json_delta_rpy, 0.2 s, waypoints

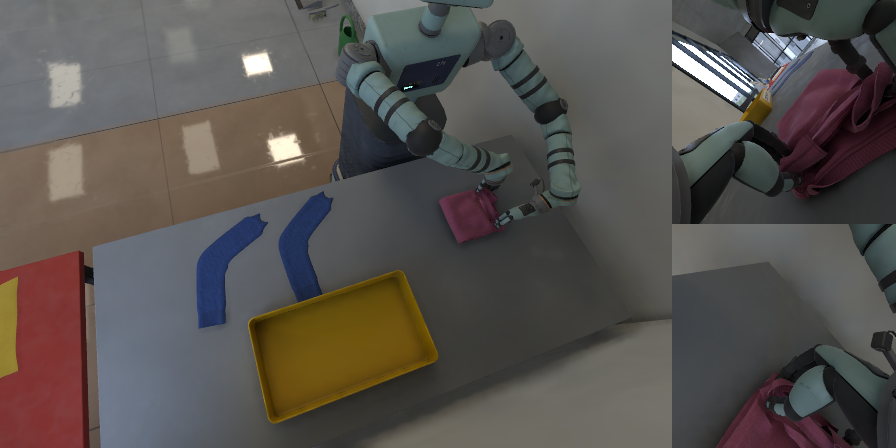R 445 163 32, 0 -20 -98, 3 98 -20, 18, tips 12 24 104, 17 54 105, 4 54 105. L 583 161 33, 7 -25 -97, -6 97 -26, 17, tips 13 -24 104, 18 -54 105, 3 -54 105. Base. Camera 790 -551 998, -36 16 -92, 31 95 4

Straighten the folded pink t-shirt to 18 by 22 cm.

{"right": {"position": {"x": 0.9, "y": 5.0, "z": 2.2}, "rotation": {"roll": 1.5, "pitch": -0.2, "yaw": 0.0}, "grip": 0.37, "thumb": {"thumb_x": 0.0, "thumb_y": -7.0, "thumb_z": 0.0}, "index": {"index_x": 1.0, "index_y": 7.0, "index_z": 0.0}, "middle": {"middle_x": 0.0, "middle_y": 7.0, "middle_z": 0.0}}, "left": {"position": {"x": -0.1, "y": 5.5, "z": 2.0}, "rotation": {"roll": 2.2, "pitch": 0.0, "yaw": 0.0}, "grip": 0.35, "thumb": {"thumb_x": 0.0, "thumb_y": 7.0, "thumb_z": 0.0}, "index": {"index_x": 0.0, "index_y": -7.0, "index_z": 0.0}, "middle": {"middle_x": 0.0, "middle_y": -7.0, "middle_z": 0.0}}, "base": {"forward": 0.0, "left": 0.1, "turn_left": 0.0}}
